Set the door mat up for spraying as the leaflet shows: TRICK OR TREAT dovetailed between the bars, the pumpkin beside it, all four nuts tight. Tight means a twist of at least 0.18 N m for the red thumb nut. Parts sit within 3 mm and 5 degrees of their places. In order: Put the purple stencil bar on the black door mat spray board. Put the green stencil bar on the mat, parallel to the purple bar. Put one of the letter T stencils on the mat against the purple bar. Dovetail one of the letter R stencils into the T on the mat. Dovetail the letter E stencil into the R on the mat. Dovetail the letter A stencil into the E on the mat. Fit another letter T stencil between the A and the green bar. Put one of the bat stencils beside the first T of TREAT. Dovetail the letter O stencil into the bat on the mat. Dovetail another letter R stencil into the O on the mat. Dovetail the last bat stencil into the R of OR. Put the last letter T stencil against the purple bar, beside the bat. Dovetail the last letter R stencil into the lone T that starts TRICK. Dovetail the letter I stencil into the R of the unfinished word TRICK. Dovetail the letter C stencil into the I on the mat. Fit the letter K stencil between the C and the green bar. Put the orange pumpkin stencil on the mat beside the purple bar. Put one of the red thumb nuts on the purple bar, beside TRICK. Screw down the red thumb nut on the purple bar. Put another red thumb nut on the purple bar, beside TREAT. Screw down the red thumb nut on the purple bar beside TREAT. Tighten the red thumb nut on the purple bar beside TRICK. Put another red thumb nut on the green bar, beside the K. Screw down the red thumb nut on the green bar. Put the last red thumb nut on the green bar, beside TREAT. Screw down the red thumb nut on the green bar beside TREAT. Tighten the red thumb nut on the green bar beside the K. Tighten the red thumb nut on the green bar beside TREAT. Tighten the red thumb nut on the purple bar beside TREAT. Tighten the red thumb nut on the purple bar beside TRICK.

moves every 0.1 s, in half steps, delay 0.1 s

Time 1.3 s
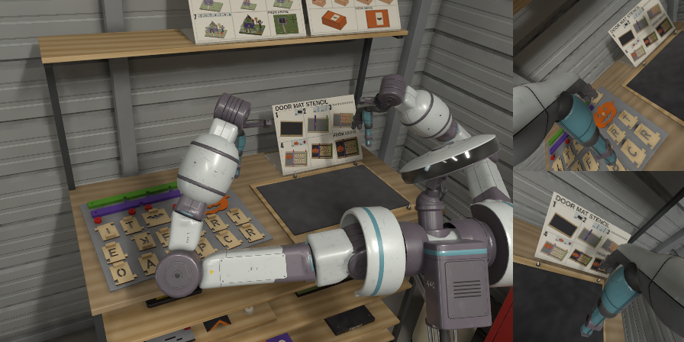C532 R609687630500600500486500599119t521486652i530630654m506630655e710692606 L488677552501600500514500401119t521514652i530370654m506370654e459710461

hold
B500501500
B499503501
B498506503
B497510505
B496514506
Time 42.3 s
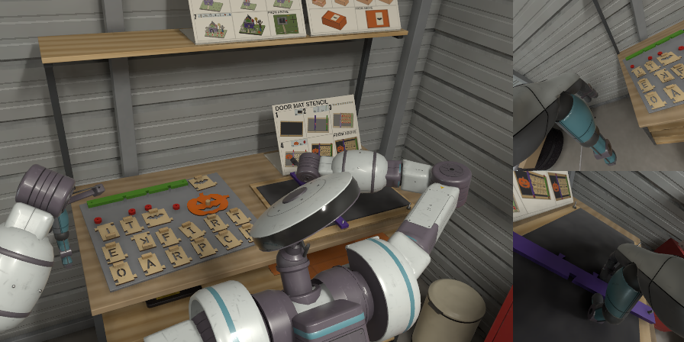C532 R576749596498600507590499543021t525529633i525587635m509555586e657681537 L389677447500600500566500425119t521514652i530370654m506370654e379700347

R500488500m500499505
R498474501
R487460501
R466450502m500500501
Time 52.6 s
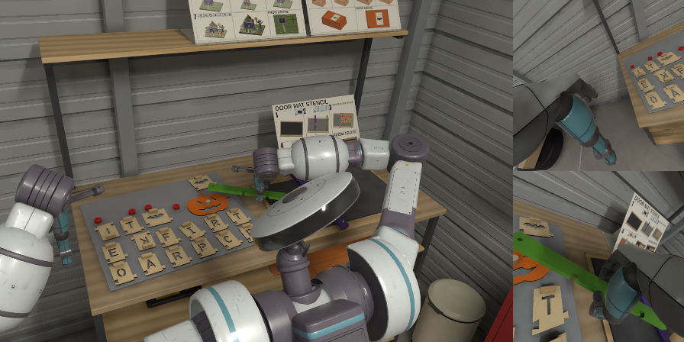C532 R518732585501600506519494598013t525535633i527581635m509556578e625667552 L389677447500600500566500425119t521514652i530370654m506370654e379701347

R602500541499524498500e569518472
R600500544499522498500e564516470
R598500546499522498500e561516470
R599500543501522497500e558516469
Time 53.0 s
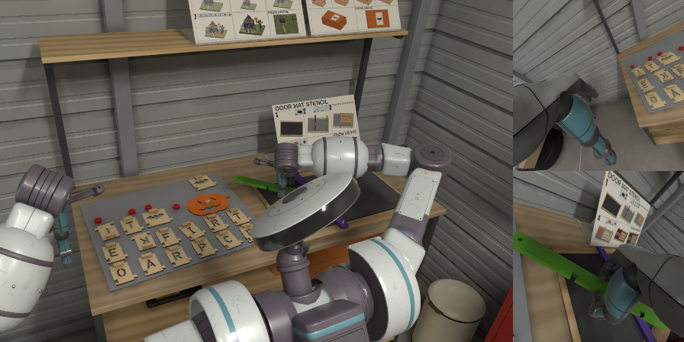C532 R540732594502600505535495594013t525535633i527581635m509556578e641670545 L389677447500600500566500425119t521514652i530370654m506370654e379701347

R599500543501522497500e554518469
R598498546502522499500e551518469
R598500546502522499500e547518469
R598500546500520500500e544516468
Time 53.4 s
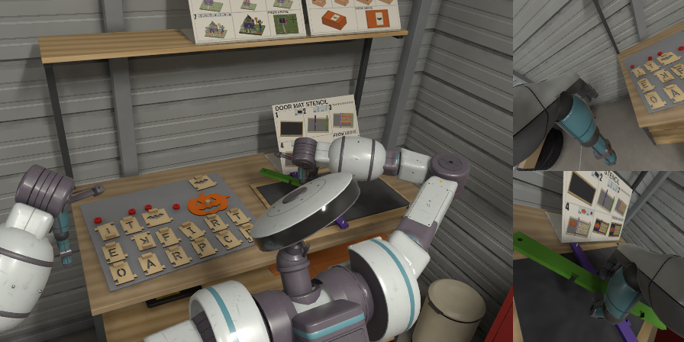C532 R562732603503600505550495587013t525535633i527581635m509556578e653675538 L389677447500600500566500425119t521514652i530370654m506370654e379701347

R597500544500520500500
R598498546502522499500
R598500546501522497500
R597500544501522497500e529510475
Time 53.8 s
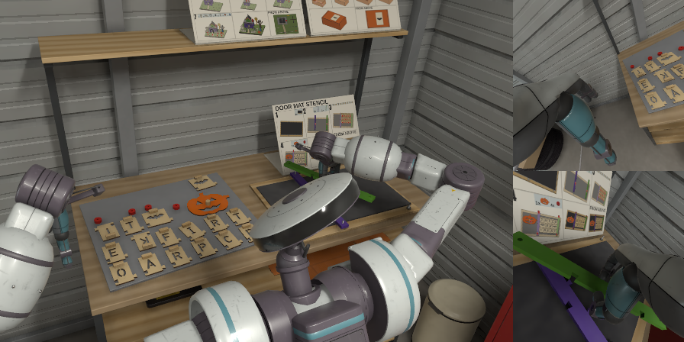C532 R583732613503600504563495578013t525535633i527581635m509556578e662679532 L389677447500600500566500425119t521514652i530370654m506370654e379701348

R597500544502522499500e528508476
R597498544502520499500e520512483
R598500546502520499500e517510485
R598502546502522499500e513508487
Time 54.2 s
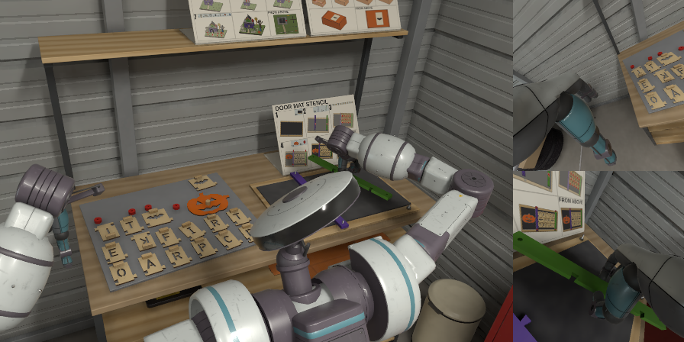C532 R605732622504600503574495567013t525535633i527581635m509556578e668682527 L389677447500600500566500425119t521514652i530370654m506370654e379700347

R595500545502522499500e509510492
R595498545502520499500e507506493
R597498544502520499500e502502499
R597500544502522499500e500500500
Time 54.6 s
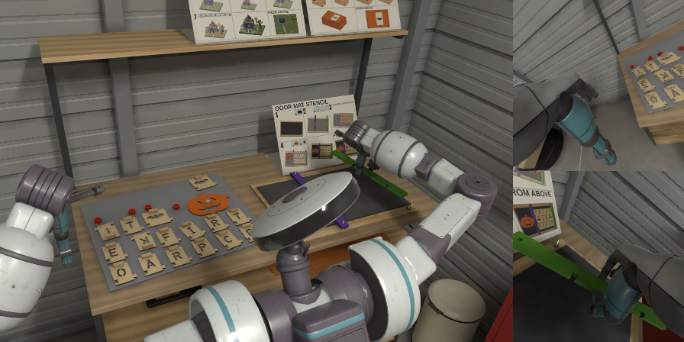C532 R626732632504600502584495554013t525535633i527581635m509556578e670683525 L389677447500600500566500425119t521514652i530370654m506370654e379700347

R586502541502520499500
R573508535501516497500
R547518523501510497500
R519524512
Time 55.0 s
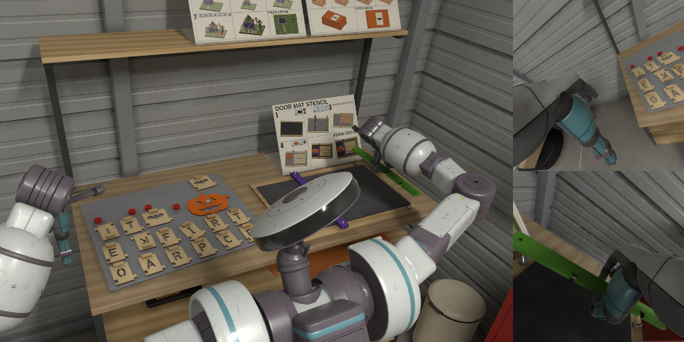C532 R644734640505600501591495542013t525535633i526581635m509556578e670684525 L389677447500600500566500425119t521514652i530370654m506370654e379700347

R502516503
hold
R497500499
R500500500
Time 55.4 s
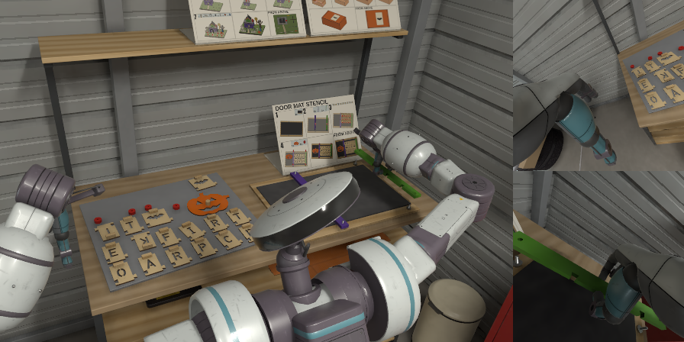C532 R645737641505600501591495541013t525535633i526581635m509556578e670685526 L389677447500600500566500425119t521514652i530370654m506370654e379700347

R500502500
R493510497501500502500
R490520495
R489524493499502503500
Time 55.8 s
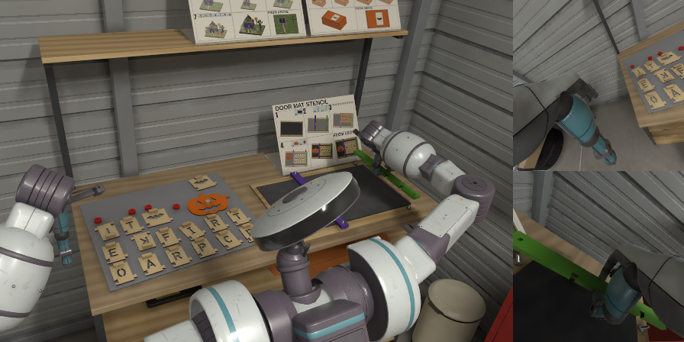C532 R644739640505600502591495541013t525535633i527581635m509556578e670685525 L389677447500600500566500425119t521514652i530370654m506370654e379700347

R489524493
R492516495
hold
hold
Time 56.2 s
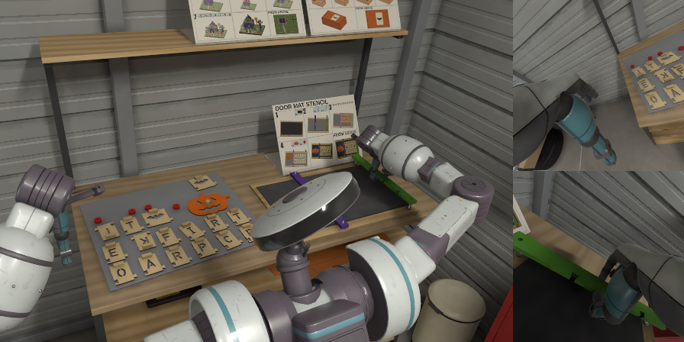C532 R643743639504600501591496540013t525535633i526581635m509556578e670686525 L389677447500600500566500425119t521514652i530370654m506370654e379700347

hold
R500498500499500503500
R500500500
R501502497
R501504497
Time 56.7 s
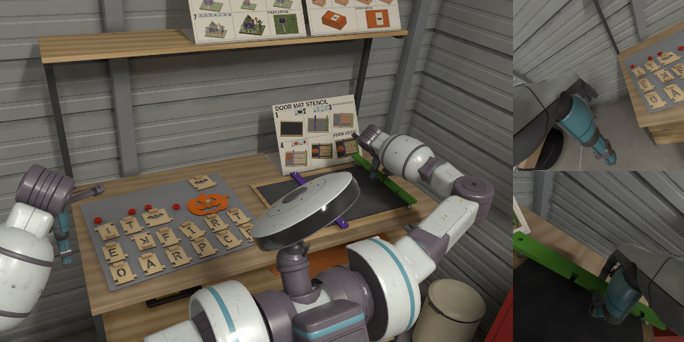C532 R643743639503600501591497540013t525535633i526581635m509556578e670686525 L389677447500600500566500425119t521514652i530370654m506370654e379700347

R500504500
R500508500
R500510500
R502512499
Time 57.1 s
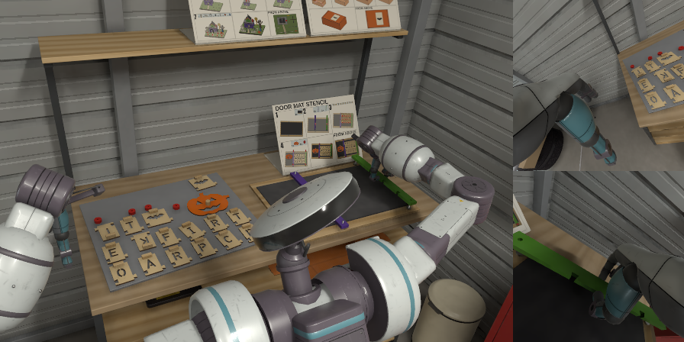C532 R643744639503600501591497540013t525535633i527581635m509556578e670687525 L389677447500600500566500425119t521514652i530370654m506370654e379700347

R500512500e497494502
R500512500
R500508500
R500510500
